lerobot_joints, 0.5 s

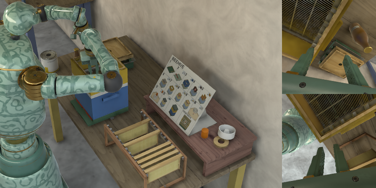R joints 99 32 -78 119 137 -123 57, 410 -95 345, 1 3 -100, 95 -30 0, 20. L joints 88 35 -68 112 125 -139 -40, 502 159 336, 23 8 -97, -30 95 1, 62. Torso joints 271. Base. Camera -294 -1726 1664, 39 66 -64, 86 -51 0
{"right_j1.pos": 99.4, "right_j2.pos": 31.8, "right_j3.pos": -78.0, "right_j4.pos": 118.5, "right_j5.pos": 136.7, "right_j6.pos": -122.6, "right_j7.pos": 56.9, "right_grip.pos": 18, "left_j1.pos": 88.2, "left_j2.pos": 35.1, "left_j3.pos": -67.5, "left_j4.pos": 112.0, "left_j5.pos": 124.5, "left_j6.pos": -138.7, "left_j7.pos": -39.6, "left_grip.pos": 57, "t1.pos": 271.5, "forward.pos": 0.0, "left.pos": 0.0, "turn_left.pos": 0.0}

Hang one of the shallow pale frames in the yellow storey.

{"right_j1.pos": 95.4, "right_j2.pos": 46.5, "right_j3.pos": -76.6, "right_j4.pos": 121.7, "right_j5.pos": 130.7, "right_j6.pos": -118.7, "right_j7.pos": 64.6, "right_grip.pos": 18, "left_j1.pos": 96.8, "left_j2.pos": 38.1, "left_j3.pos": -72.6, "left_j4.pos": 104.5, "left_j5.pos": 139.1, "left_j6.pos": -135.0, "left_j7.pos": -28.0, "left_grip.pos": 57, "t1.pos": 271.1, "forward.pos": 0.2, "left.pos": 0.0, "turn_left.pos": 0.0}
